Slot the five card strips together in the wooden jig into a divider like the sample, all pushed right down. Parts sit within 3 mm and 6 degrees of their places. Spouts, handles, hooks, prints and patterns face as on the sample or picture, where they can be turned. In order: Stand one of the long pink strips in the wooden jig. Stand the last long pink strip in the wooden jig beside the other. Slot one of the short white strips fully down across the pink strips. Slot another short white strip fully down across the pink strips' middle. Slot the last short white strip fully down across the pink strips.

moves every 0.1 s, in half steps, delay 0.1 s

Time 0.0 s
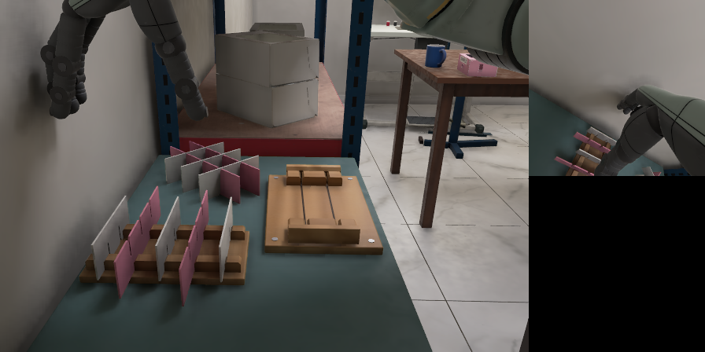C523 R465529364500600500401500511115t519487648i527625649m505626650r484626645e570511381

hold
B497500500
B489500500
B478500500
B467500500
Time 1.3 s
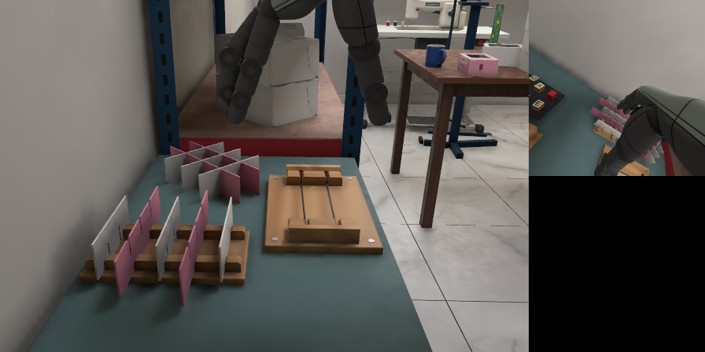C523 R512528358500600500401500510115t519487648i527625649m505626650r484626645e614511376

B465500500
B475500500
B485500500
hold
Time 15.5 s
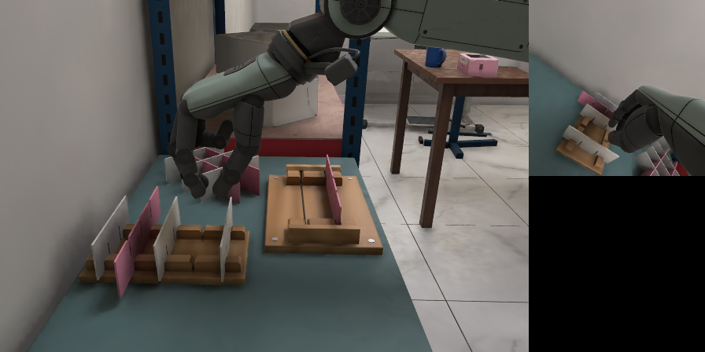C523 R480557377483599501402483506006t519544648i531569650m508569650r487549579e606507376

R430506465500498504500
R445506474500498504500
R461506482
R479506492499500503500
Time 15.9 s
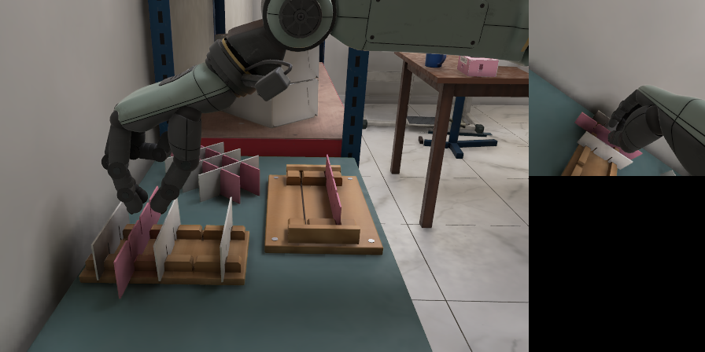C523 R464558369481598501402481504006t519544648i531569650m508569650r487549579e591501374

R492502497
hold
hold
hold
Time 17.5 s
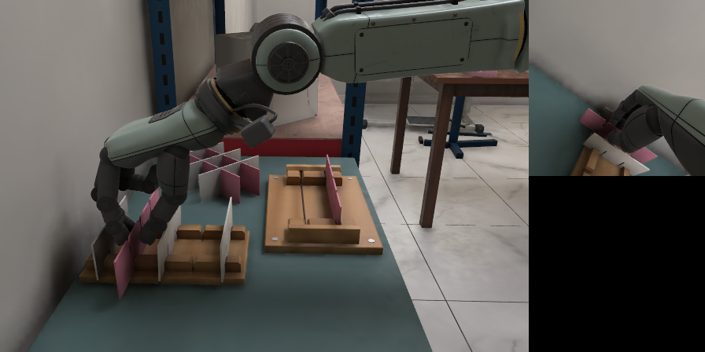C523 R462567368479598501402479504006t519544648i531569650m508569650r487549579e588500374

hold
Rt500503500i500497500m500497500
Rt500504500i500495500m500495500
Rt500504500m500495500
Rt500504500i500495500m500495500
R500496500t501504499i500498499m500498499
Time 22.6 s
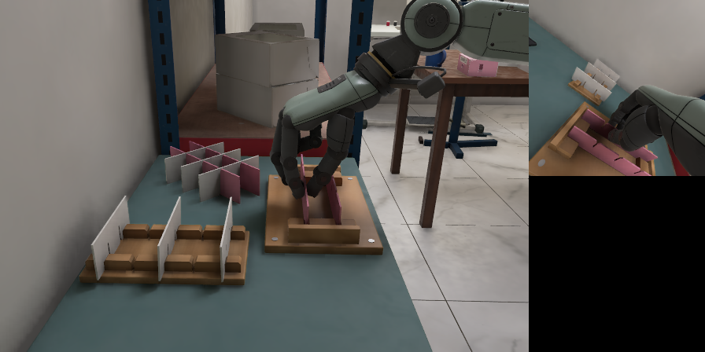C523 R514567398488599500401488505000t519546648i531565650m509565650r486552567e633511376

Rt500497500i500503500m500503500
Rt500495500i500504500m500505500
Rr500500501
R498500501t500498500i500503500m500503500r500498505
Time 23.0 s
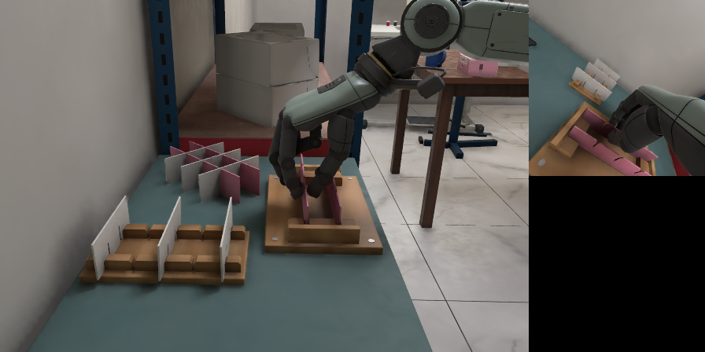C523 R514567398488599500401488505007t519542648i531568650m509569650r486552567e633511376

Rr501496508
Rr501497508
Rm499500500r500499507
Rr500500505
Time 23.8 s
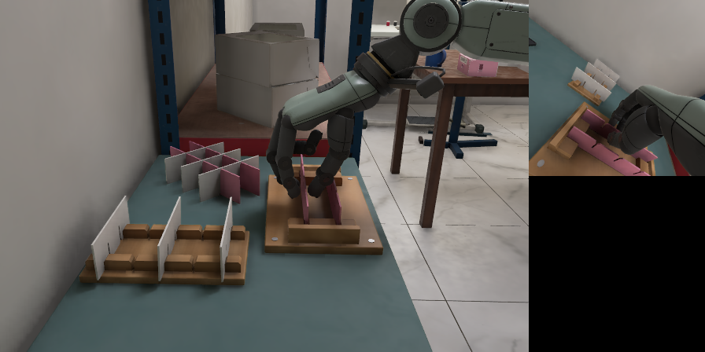C523 R513566398488599500401488505010t519541648i531570650m508571650r487549579e632511376

R498464496
R491452491
R473460473
R454478450
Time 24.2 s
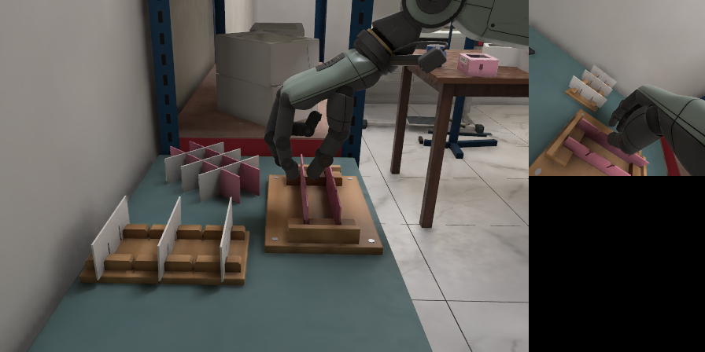C523 R512558397488599500401488505010t519541648i531570650m508571650r486549580e632511376

R438492434
R428500427499498498500
R431504428
R438506435
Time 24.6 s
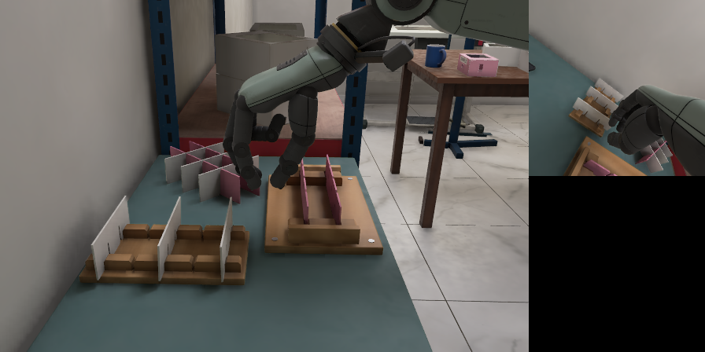C523 R498557382489599500401489504010t519541648i531570650m508571650r486549580e621510377

R454506450500500500500
R468506466
R483504481
R492502492
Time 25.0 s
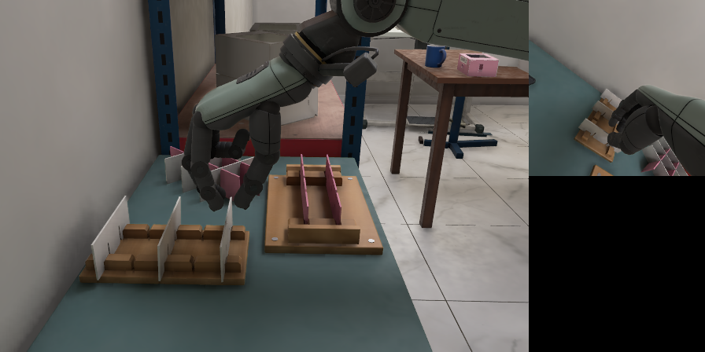C523 R488558372490599501401490504010t519541648i531570650m508571650r486549580e611508375

hold
hold
hold
R500506500
R500514500
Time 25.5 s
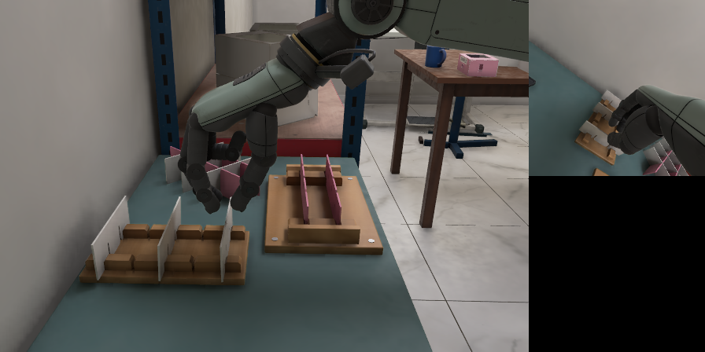C523 R488559372490599500401490504010t519541648i531570650m508571650r486549580e610508375

R501522502500498500500
R501526502
R500526500
R500524500
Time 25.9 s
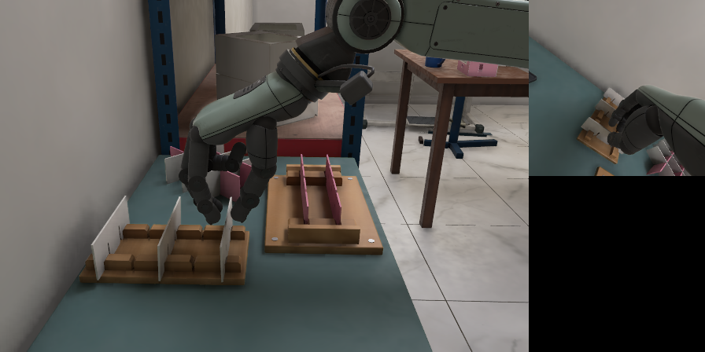C523 R488563372490599500401490503010t519541648i531570650m508571650r486549580e610508375

R500516500
R500510500
hold
hold
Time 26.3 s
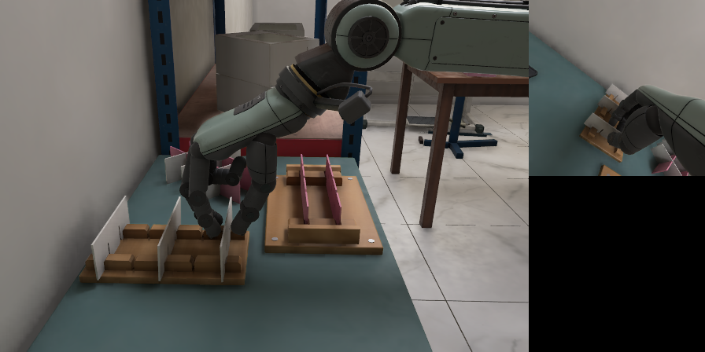C523 R488567372490599500401490503010t519541648i531570650m508571650r486549580e610508375

hold
Rt500503500i500497500m500497500
Rt500504500i500495500m500495500
Rt500504500
Rt500504500i500495500m500495500
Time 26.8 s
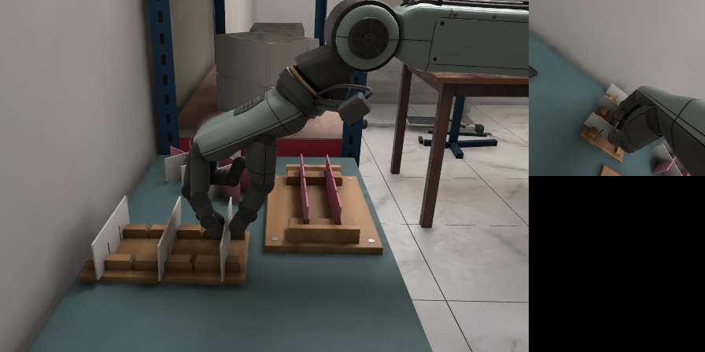C523 R488567372490599500401490503004t520544648i531567650m508567650r486549580e610508375

Rt500504500i500495500m500495500
Rt500502500
Rt501506498i499498499m500498499r500500499
Rt501514494i498495497m500496496r500500496
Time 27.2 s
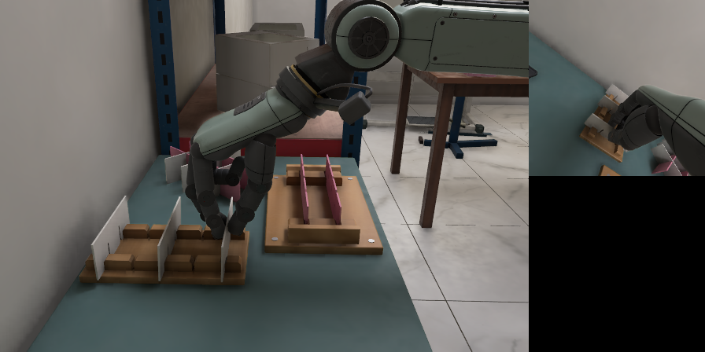C523 R488567372489599500401489503000t519545649i531563650m508563650r486549580e610508375

Rt502520492i498493496m499493495
Rt502518493r500500496
R500494500i498491497m499492496r500500497
R500486500r500500497
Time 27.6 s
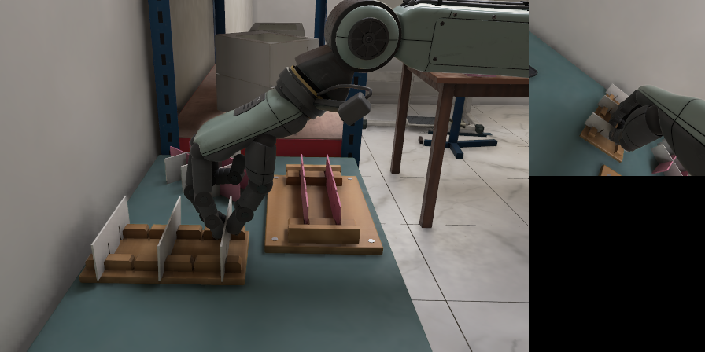C523 R488567372490599500401490503000t520548648i531564649m508564649r486549575e610508375

R501470502500502500500r500501497
R503448503500506500500r500501497
R511438504500514500500
R517446510500524500500r500501497
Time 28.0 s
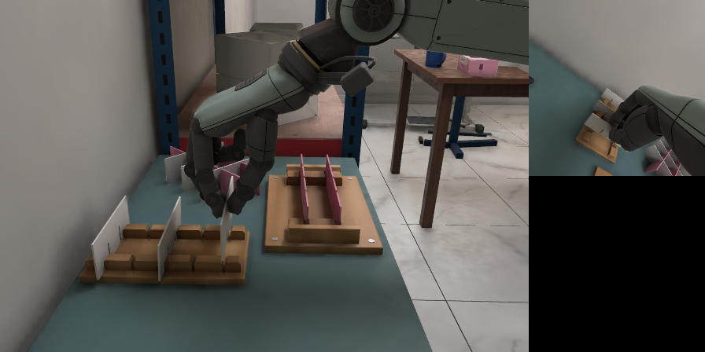C523 R488558372489599500401489507000t519548648i531563650m508564649r486550571e610508375

R521464513500532500500
R524484514502534499500
R524496514502536499500r500501498
R522498514500536500500
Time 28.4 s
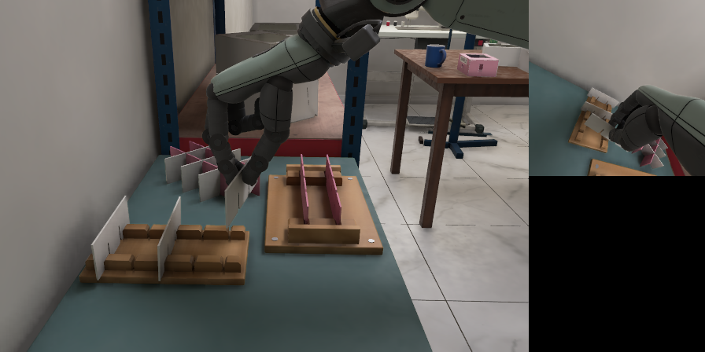C523 R493552375490599503405489530000t519548648i531563650m508564649r486551569e614509374

R524500515500536500500
R524500514500536500500
R524500514500536500500
R524500514502536499500
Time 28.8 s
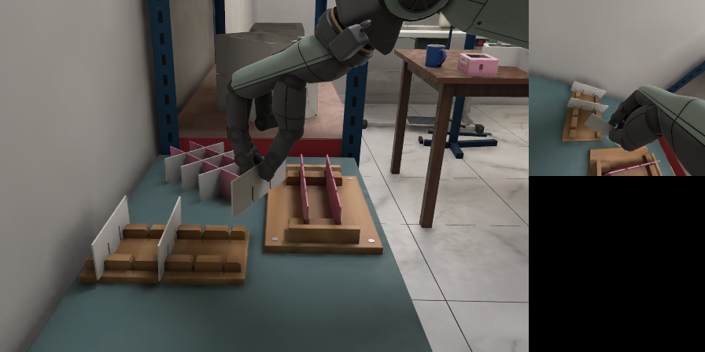C523 R498551379490599505418489556000t519548648i531563650m508564649r486551567e616509373

R524500514502536499500
R522500514500534500500
R522500514500534500500
R524500514501536497500
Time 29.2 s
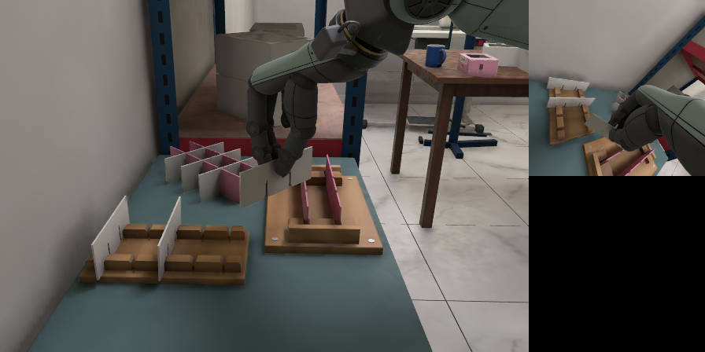C523 R504551382491599508436488576000t519548648i531563650m508564649r486551567e616509372

R524502514501536497500
R524502515500536500500
R523500516500536500500
R522500514499536498500
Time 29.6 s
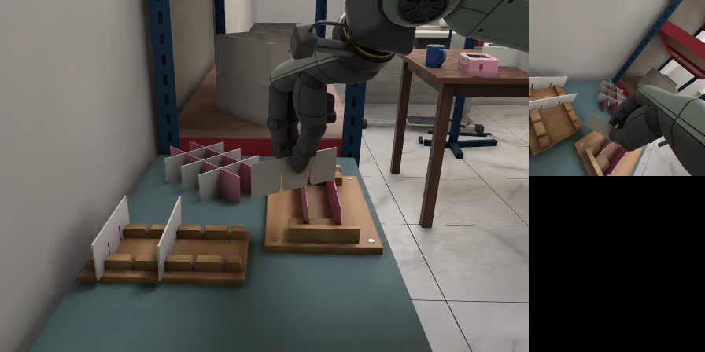C523 R509551385494599510460488591000t519548648i531563650m508564649r486551567e613509371

R524500514499536498500
R524500514502534499500
R521502513502532499500
R519504513499530498500
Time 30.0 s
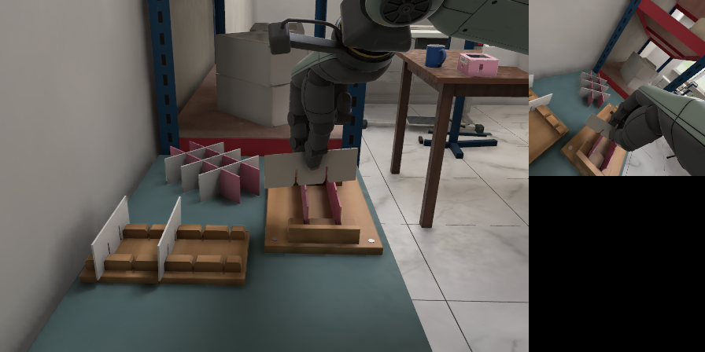C523 R515551389496599512486488598000t519548648i531563650m508564649r486551567e610508370

R516504512499526498500
R512504508500520500500
R506504504500512500500
R503502503
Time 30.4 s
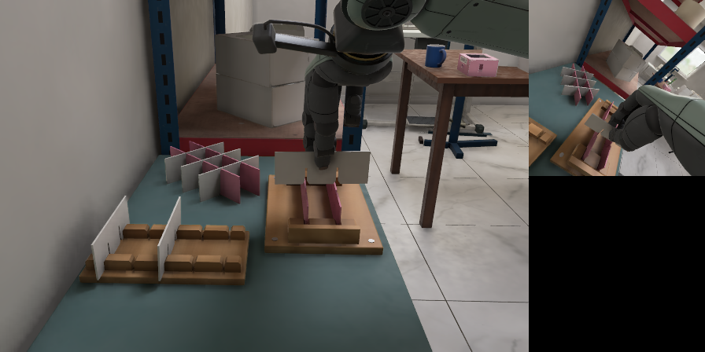C523 R518552391498599512503488599000t519548648i531563650m508564649r486551567e606507370

hold
hold
hold
R501506502500502500500
R502512504499504503500
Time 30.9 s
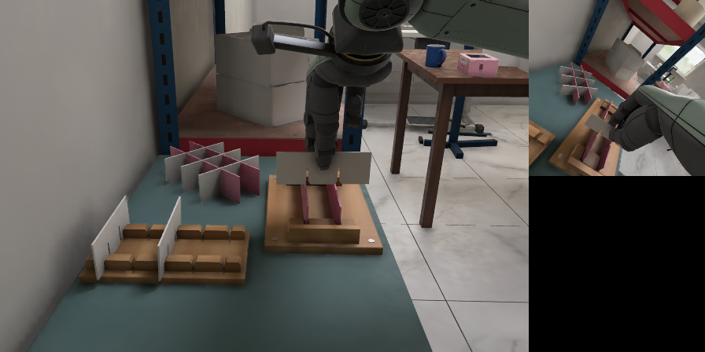C523 R518553391499599512504488599000t519548648i531563650m508564649r486551567e606507370

R501512502
R501512502
R500516500
R500520500
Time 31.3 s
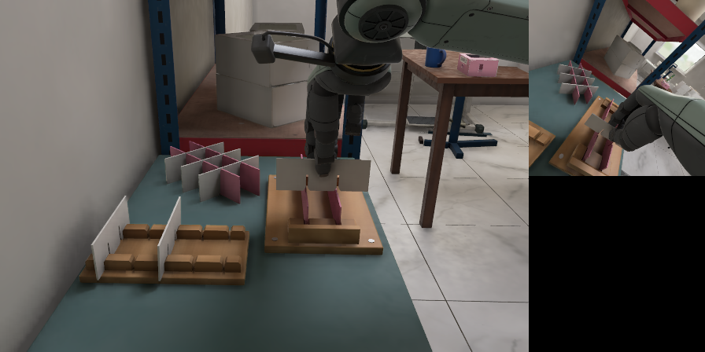C523 R518556391498599511506489599000t519548648i531563650m508564649r486551567e606507370

R500520500
R500520500
R502522499
R502520499
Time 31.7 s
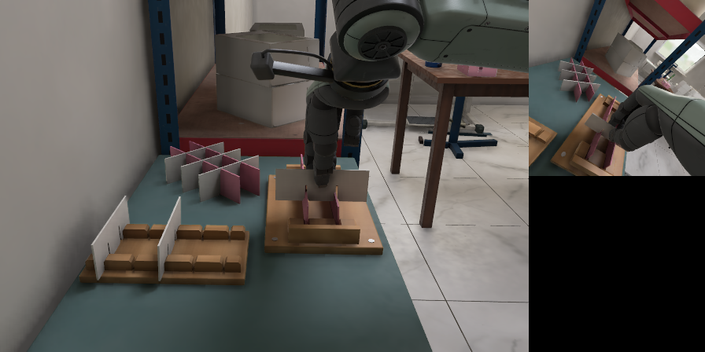C523 R518559391498599511506489599000t520548648i531563650m508564649r486551567e606507370

R500518500
R500516500
R502514499
R503512501
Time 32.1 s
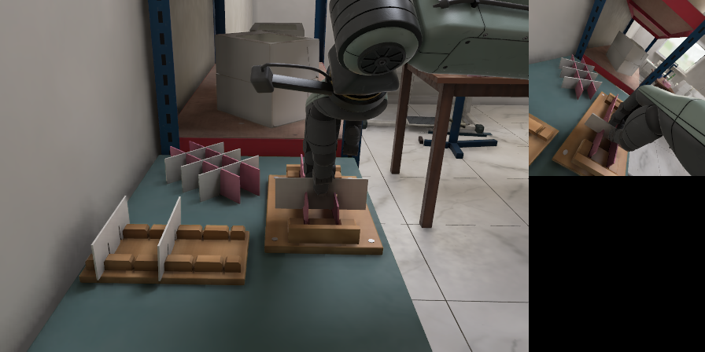C523 R518562391498599511506489599000t520548648i531563650m508564649r486551567e606507370

hold
hold
hold
Rt501508498i499495498m500496499
Rt499500500i500499500m500499500
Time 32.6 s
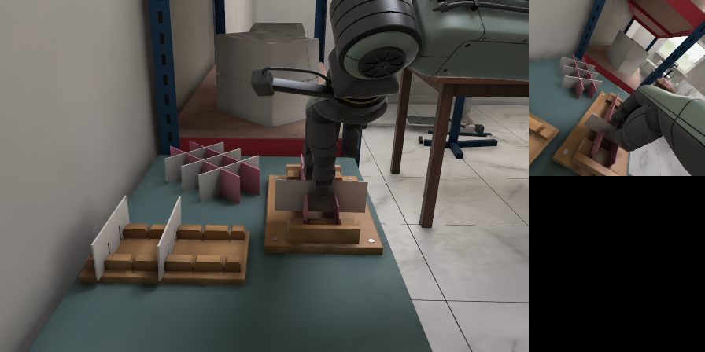C523 R518563391498599511506489599000t520548648i531563650m508564649r486551567e606507370

Rt500499500i500501500m500501500
hold
Rt500500499i500501500m500502500
Rt500499500i500502500m500502500
Rt500497500i500504500m500505500
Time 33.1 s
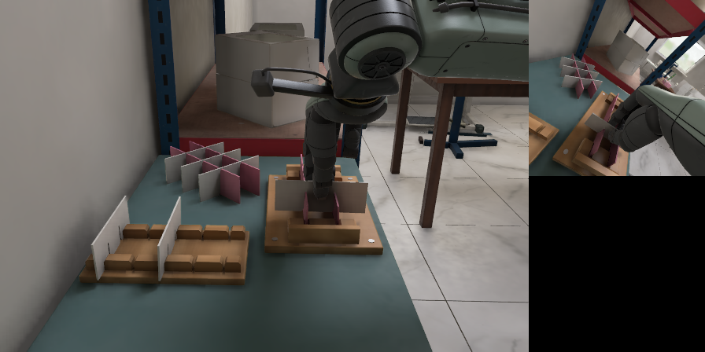C523 R518563391498599511506489599000t519546648i531565650m508565649r486551567e606507370

Rt500496500m500505500
Rt500497500m500505501
Rt500499500i500503500r500498504
Rr500497507
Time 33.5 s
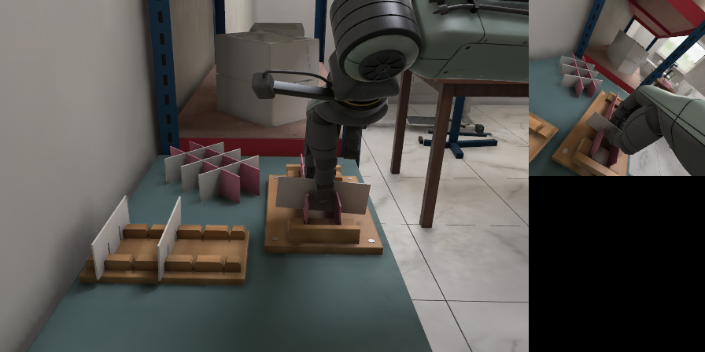C523 R518564392498599511506489599007t519542648i531568650m508570649r486551567e607507370

Rt500500501r500498509
Rr500499507
Rr500500505
Rr500500503
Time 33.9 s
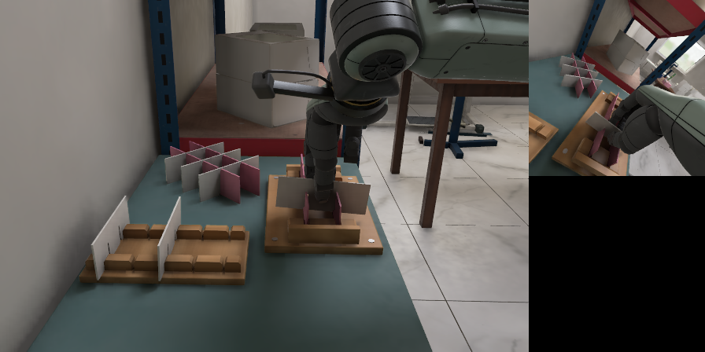C523 R518564392498599511506489599009t519542649i531571650m508570649r486549576e607507370

R500494500
R500482500
R501474497
R499470494
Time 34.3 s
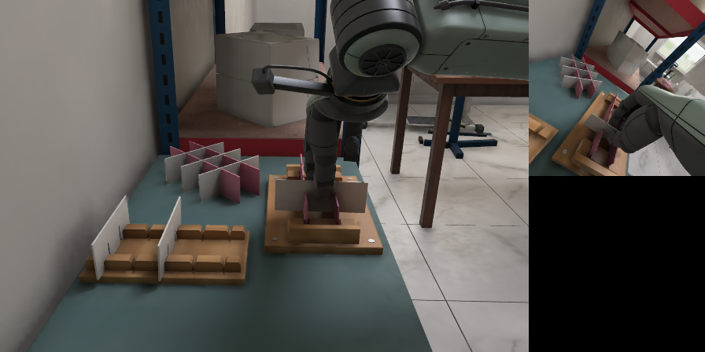C523 R518562392498599511506489599009t519542649i531571650m508571649r486549579e607507370

R500476489499500498500
R499488483500498496500
R499502483500498496500
R500512489
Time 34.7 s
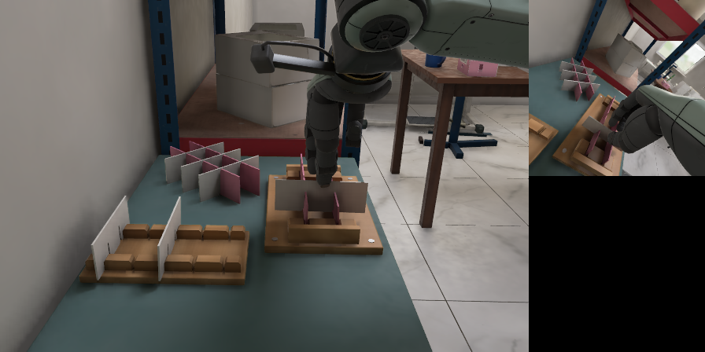C523 R518557389499599511505489599009t519542649i531571650m508571649r486549579e606507369

R498514496
R500516500
R500518500m500501501
R500520500
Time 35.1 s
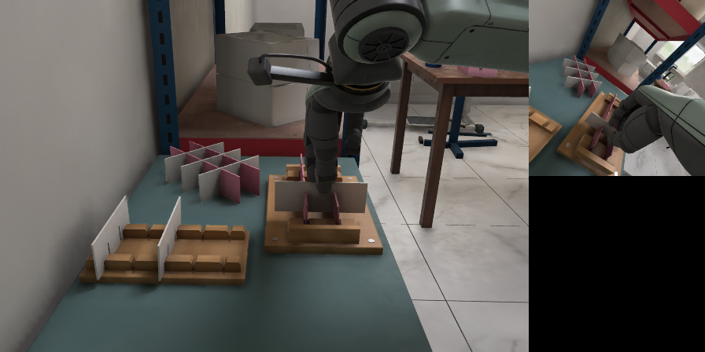C523 R518559388500599511505489599009t519542649i531570650m508570649r486549579e605506369

R500518500
R500516500m500502502
hold
hold
